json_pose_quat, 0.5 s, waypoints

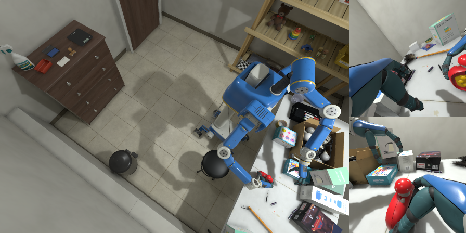R 488 -334 66, -7 73 -69, 100 10 0, 96, tips 14 -24 117, 21 105 123, 4 105 126. L 601 -218 169, 10 -31 -95, -69 66 -29, 85, tips 15 3 124, 21 -97 125, 4 -97 125. Base. Camera -11 -936 1531, -26 28 -92, 70 71 2
{"right": {"position": [0.488, -0.334, 0.066], "rotation": [0.294, -0.617, -0.680, -0.267], "gripper": 0.096, "thumb": [0.014, -0.024, 0.117], "index": [0.021, 0.105, 0.123], "middle": [0.004, 0.105, 0.126]}, "left": {"position": [0.601, -0.218, 0.169], "rotation": [0.013, 0.379, -0.911, 0.164], "gripper": 0.085, "thumb": [0.015, 0.003, 0.124], "index": [0.021, -0.097, 0.125], "middle": [0.004, -0.097, 0.125]}, "base": [0.000, 0.000, 0.000]}

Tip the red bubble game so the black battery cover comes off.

{"right": {"position": [0.489, -0.336, 0.063], "rotation": [0.335, -0.600, -0.657, -0.310], "thumb": [0.014, -0.013, 0.120], "index": [0.020, 0.088, 0.126], "middle": [0.004, 0.093, 0.127]}}
